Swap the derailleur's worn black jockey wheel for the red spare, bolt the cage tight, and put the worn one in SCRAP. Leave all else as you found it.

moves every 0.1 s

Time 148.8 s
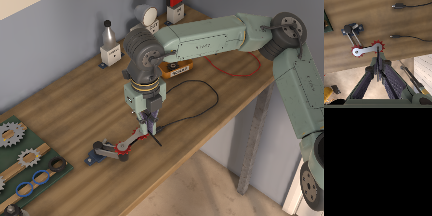C546 R487703426499600500582500557003e569660460

hold
hold
hold
R499500499500507499500
R497500498500514499500
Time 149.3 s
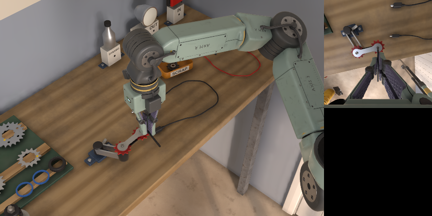C546 R487703426500600500585500553003e569659459

R497500498499517500500
R497500498499518500500e498498499
R496500498500519500500e495503501
R496501498500518500500e493507502
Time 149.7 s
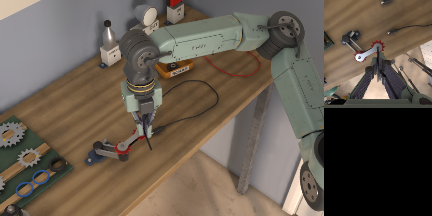C546 R485703425500600500596500527003e567659459

R496500499500518500500e496504500
R496500499500518500500e498498498
R496500499500518500500
R496500499500519501500
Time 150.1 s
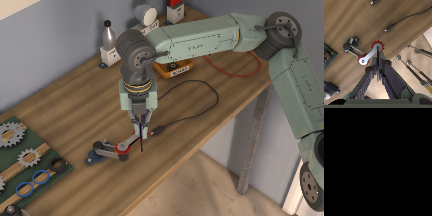C546 R483703425500600500600500506003e565659458

R496500500500519501500e497502500
R496500500500519500500e494509502
R496500500500519500500e495504500
R496501500500519500500
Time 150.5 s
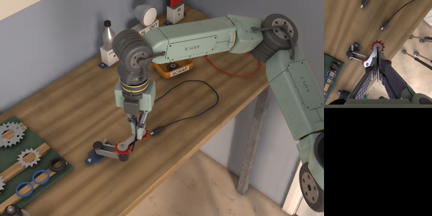C546 R481703425500600500597500477003e563660458

R496501501500519500500
R497501501500518500500
R498501500501512500500
hold
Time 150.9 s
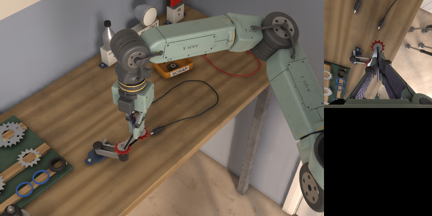C546 R480703425500600500591500460003e563658457

R500500500500503500500
hold
R500500500500501500500
R502501499500494500500
